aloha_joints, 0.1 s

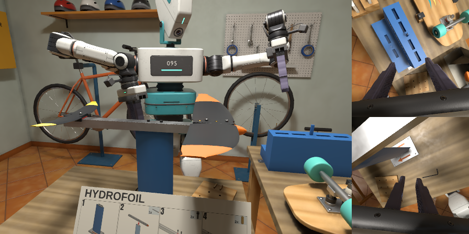R joints 114 46 -113 118 -81 66 119, 430 -146 316, 14 17 -98, -77 -60 -21, 26. L joints 114 73 -83 108 -89 102 91, 456 392 481, 34 7 -94, 79 -56 25, 72. Torso joints 377. Base. Camera 1201 -92 588, -96 10 -27, 10 99 1
[1.991, 1.268, -1.453, 1.891, -1.553, 1.782, 1.595, 0.56, 1.996, 0.808, -1.980, 2.054, -1.416, 1.145, 2.085, 0.21, 0.377, 0.000, 0.000, 0.000]

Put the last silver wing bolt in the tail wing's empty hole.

[1.991, 1.268, -1.453, 1.890, -1.552, 1.781, 1.593, 0.56, 1.885, 0.715, -2.016, 2.089, -1.620, 0.989, 1.945, 0.21, 0.376, 0.000, 0.000, 0.000]
